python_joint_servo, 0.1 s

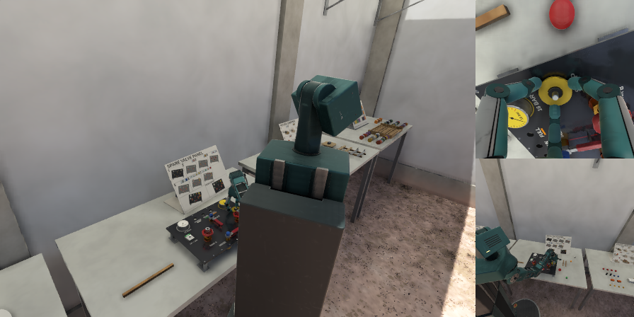R joints -43 36 78 -17 -78 -156, 498 348 77, 0 0 -100, -96 -29 0, 47, tips 0 -32 152, 27 16 152, -27 16 152. Torso joints 677. Base. Camera -569 -42 899, 85 32 -42, 36 -93 4
arm.servo_j([-0.751, 0.621, 1.368, -0.292, -1.354, -2.720])
arm.gripper.move(0.047)
arm.move_thumb(0.000, -0.032, 0.152)
arm.move_index(0.027, 0.016, 0.152)
arm.move_middle(-0.027, 0.016, 0.152)
torso.move(0.677)
base.move(0.000, 0.000, 0.000)

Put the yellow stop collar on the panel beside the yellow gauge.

arm.servo_j([-0.752, 0.621, 1.367, -0.293, -1.354, -2.720])
arm.move_thumb(0.000, -0.033, 0.152)
arm.move_index(0.028, 0.016, 0.152)
arm.move_middle(-0.028, 0.016, 0.152)
